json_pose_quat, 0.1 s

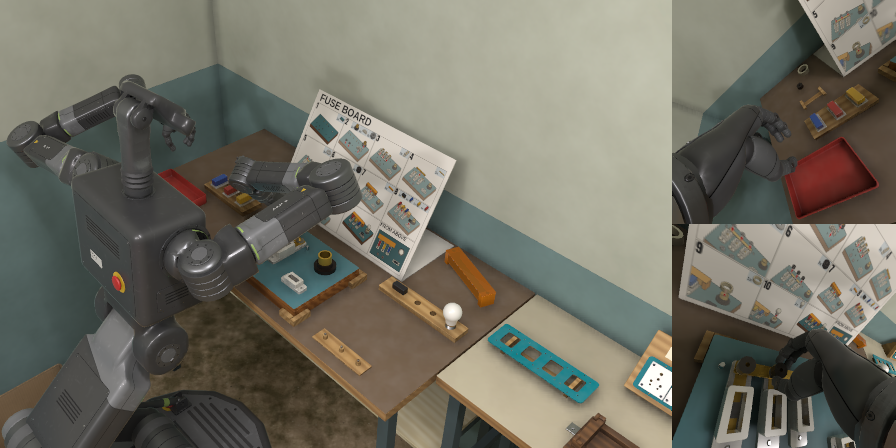R 427 14 77, 0 2 -100, 95 -33 -1, 17, tips 16 31 124, 24 64 125, 7 62 125, -10 43 56, -22 42 51. L 362 407 172, 0 0 -100, -100 0 0, 32, tips 15 -23 124, 24 -70 125, 7 -70 125, -10 -40 66, -21 -39 59. Base. Camera -507 -1193 1272, 53 58 -62, 74 -67 1
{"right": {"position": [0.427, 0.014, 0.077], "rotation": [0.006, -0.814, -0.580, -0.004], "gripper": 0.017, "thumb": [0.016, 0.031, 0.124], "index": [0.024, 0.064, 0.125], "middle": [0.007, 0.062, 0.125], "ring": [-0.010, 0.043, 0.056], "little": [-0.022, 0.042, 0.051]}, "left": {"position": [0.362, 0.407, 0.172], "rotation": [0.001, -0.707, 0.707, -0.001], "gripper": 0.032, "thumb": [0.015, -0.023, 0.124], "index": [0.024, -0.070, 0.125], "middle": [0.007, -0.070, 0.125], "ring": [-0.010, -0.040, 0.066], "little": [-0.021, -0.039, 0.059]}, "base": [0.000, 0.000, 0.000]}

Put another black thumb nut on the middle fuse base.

{"right": {"position": [0.426, 0.014, 0.077], "rotation": [-0.001, -0.907, -0.420, -0.002], "gripper": 0.002, "thumb": [0.018, 0.041, 0.121], "index": [0.023, 0.058, 0.123], "middle": [0.006, 0.058, 0.123]}, "left": {"position": [0.363, 0.407, 0.172]}}
